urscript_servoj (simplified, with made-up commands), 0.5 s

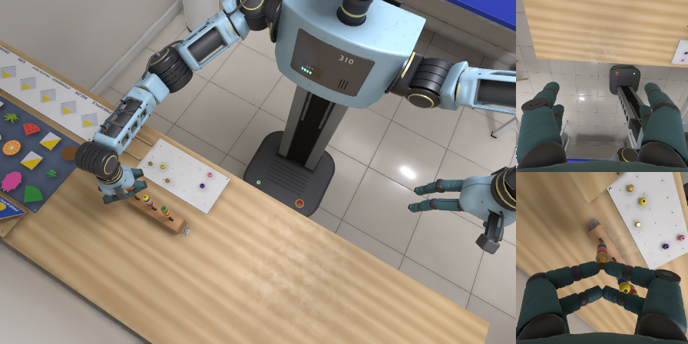R joints 63 32 -42 53 52 -100 -136, 600 -349 172, 0 0 -100, -80 59 0, 4, tips 19 -10 109, 19 10 109, -19 7 109, -19 -7 109. L joints 164 53 -137 89 128 -110 116, 404 341 518, 0 0 -100, 0 -100 0, 112, tips 19 66 131, 19 -66 131, -19 -66 131, -19 66 131. Torso joints 771. Base. Camera 716 68 1078, -36 -12 -93, -47 88 6
right: servoj([1.1029, 0.5626, -0.7353, 0.9172, 0.9084, -1.7381, -2.3780])
right: rq_move(246)
right: set_thumb([0.019, -0.010, 0.109])
right: set_index([0.019, 0.010, 0.109])
right: set_middle([-0.019, 0.007, 0.109])
right: set_ring([-0.019, -0.007, 0.109])
left: servoj([2.8702, 0.9190, -2.3850, 1.5586, 2.2358, -1.9143, 2.0197])
left: rq_move(0)
left: set_thumb([0.019, 0.066, 0.131])
left: set_index([0.019, -0.066, 0.131])
left: set_middle([-0.019, -0.066, 0.131])
left: set_ring([-0.019, 0.066, 0.131])
set_torso([0.771])
set_base([0.000, 0.000, 0.0000])

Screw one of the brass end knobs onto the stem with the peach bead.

right: servoj([1.1162, 0.5074, -0.6095, 0.7905, 0.7817, -1.7379, -1.2722])
right: rq_move(255)
right: set_thumb([0.019, -0.004, 0.105])
right: set_index([0.019, 0.001, 0.103])
right: set_middle([-0.019, 0.002, 0.104])
right: set_ring([-0.019, -0.001, 0.104])
left: servoj([2.8701, 0.9163, -2.3838, 1.5548, 2.2374, -1.9166, 2.0189])
set_torso([0.770])
